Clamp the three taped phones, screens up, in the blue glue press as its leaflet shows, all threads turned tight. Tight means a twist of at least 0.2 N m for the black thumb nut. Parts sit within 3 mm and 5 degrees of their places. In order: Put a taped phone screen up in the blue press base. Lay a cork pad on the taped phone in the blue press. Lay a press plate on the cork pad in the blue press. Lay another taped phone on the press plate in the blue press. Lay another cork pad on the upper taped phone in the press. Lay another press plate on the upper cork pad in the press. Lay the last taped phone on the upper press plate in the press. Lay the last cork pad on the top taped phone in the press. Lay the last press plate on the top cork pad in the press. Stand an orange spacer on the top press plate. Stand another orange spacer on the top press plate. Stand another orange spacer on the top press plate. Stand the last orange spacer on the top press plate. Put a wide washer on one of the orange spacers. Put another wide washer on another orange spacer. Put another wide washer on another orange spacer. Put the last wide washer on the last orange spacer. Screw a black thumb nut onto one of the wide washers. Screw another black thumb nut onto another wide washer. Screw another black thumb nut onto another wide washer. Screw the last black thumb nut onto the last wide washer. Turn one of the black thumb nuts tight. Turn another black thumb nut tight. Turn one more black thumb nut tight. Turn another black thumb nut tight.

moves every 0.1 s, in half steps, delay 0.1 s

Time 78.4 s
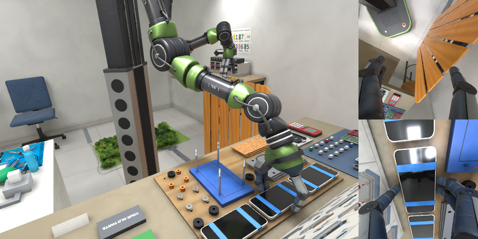C522 R556600358500600500451500587069t500456646i512542647m488542647e490513430 L567554552500600500558500581126t500575645i512426647m488426647e476516565

Rt500501500i500499500m500499500 L500498503
Rt500505499i500497499m500497499
Rt500509498i500494499m500494499
Rt500511498i500493499m500493499 L498500501
Ri500491499m500491499
R498498501t500510499
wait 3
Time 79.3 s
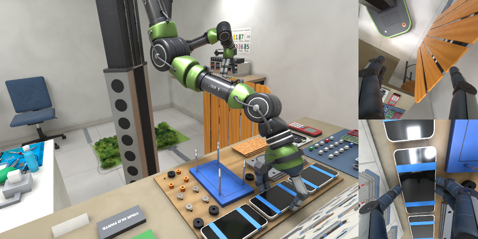C522 R556600358500600500451500587065t500458645i512541647m488541647e490513430 L567554552500600500558500581126t500575645i512426647m488426647e476516565

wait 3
R498496501
hold
hold
R498484501500508500500
R498468501500518500500
R500446503500530500500
R500430503500538500500
R500420503500544500500
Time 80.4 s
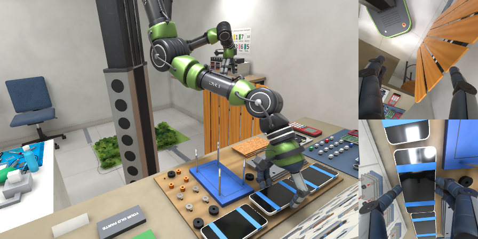C522 R556596358500600500458500591065t500458645i512541647m488541647e490513431 L567554552500600500558500581126t500575645i512426647m488426647e476516565

R498416501500548500500
R498414501500550500500
R498416501498550501500
R500416500498548501500
R498416501500548500500
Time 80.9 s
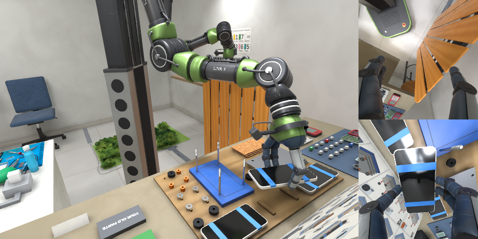C522 R556580358501600500489500599065t500458645i512541647m488541647e490513433 L567554552500600500558500581126t500575645i512426647m488426647e476516565

R497418503500548500500
R494424508501550502500
R486436511501550502500
R481446515501548502500
R472460523500548500500
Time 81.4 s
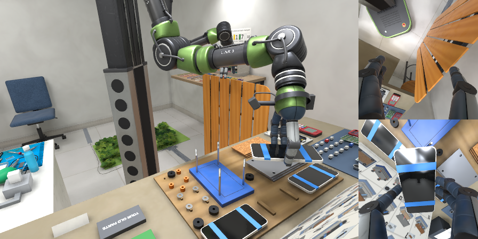C522 R556564359500600500524500597065t500458645i512541647m488541647e493512432 L567554552500600500558500581126t500575645i512426647m488426647e476516565

R466472528500548500500
R457488536500548500500
R451500541501548502500
R441514548501548502500
R435524553501548502500
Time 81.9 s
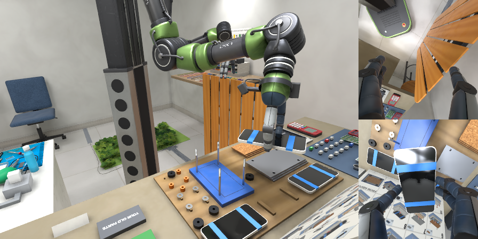C522 R549559365501600499555500584065t500458645i512541647m488541647e491513434 L567554552500600500558500581126t500575645i512426647m488426647e476516565

R429536559500550500500
R426544561500550500500
R424548562500548500500
R426548558501544502500
R437540549501536502500
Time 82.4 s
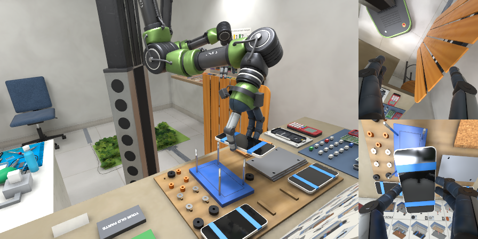C522 R535567376501600499580500560065t500458645i512541647m488541647e482516441 L567554552500600500558500581126t500575645i512426647m488426647e476516565

R451530538501528502500
R471516524
R486506511500508500500
hold
hold
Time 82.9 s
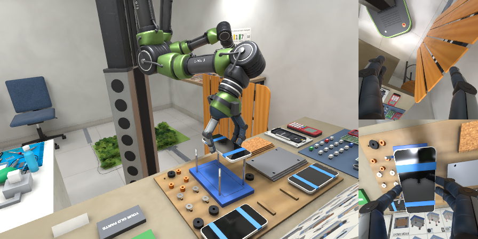C522 R526573383500600499590500544065t500458645i512541647m488541647e476517446 L567554552500600500558500581126t500575645i512426647m488426647e476516565

R498498501
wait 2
R487498497
R479500494
R472500492
R472504492502498499500
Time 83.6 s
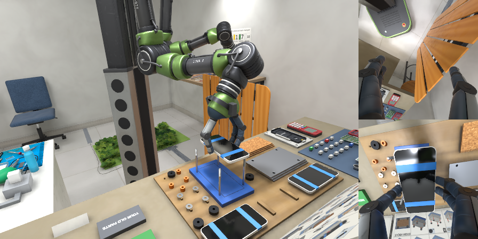C522 R524573383500600500590500543065t500458645i512541647m488541647e475517447 L567554552500600500558500581126t500575645i512426647m488426647e476516565

R481520495
R487544497
R496574501
R498594501
R500594503
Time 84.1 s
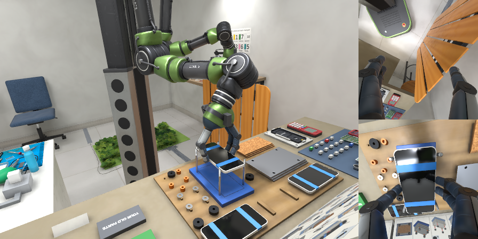C522 R522581381500600500590500544065t500458645i512541647m488541647e474517447 L567554552500600500558500581126t500575645i512426647m488426647e476516565

R498584501
R498562501
R497546503t500508499i500493499m500493499
R497526503t500503500i500498500m500498500
Rt500499500i500501500m500501500
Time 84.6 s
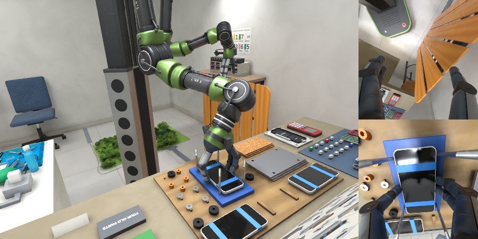C522 R522597382500600500590500544065t500458645i512541647m488541647e476517445 L567554552500600500558500581126t500575645i512426647m488426647e476516565

Rt500498500i500502500m500502500
Rt500497500i500504500m500504500
Rt500496500i500505500m500506500
Rt500493500i500508500m500508500
Rt500493500i500509500m500509500
